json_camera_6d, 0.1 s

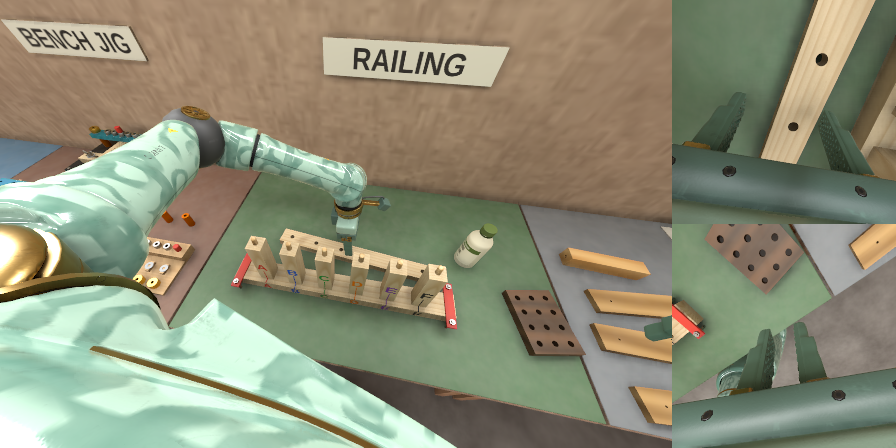R 475 162 329, 0 62 78, 83 44 -35, 21. L 43 45 661, 8 66 75, -20 75 -63, 72. Base. Head 28 52. Camera 1418, 0 -62 -78
{"right": {"position": [0.475, 0.162, 0.329], "rotation": [0.562, -0.648, 0.515, 0.827, 0.439, -0.350], "gripper": 0.021}, "left": {"position": [0.043, 0.045, 0.661], "rotation": [0.977, 0.093, -0.192, -0.196, 0.749, -0.633], "gripper": 0.072}, "base": [0.000, 0.000, 0.000], "head": [0.488, 0.899]}

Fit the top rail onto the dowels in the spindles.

{"right": {"position": [0.476, 0.162, 0.329], "rotation": [0.562, -0.648, 0.514, 0.827, 0.439, -0.350], "gripper": 0.021}, "left": {"position": [0.049, 0.055, 0.650], "rotation": [0.980, 0.148, -0.130, -0.197, 0.757, -0.623], "gripper": 0.072}, "base": [0.000, 0.000, 0.000], "head": [0.488, 0.899]}
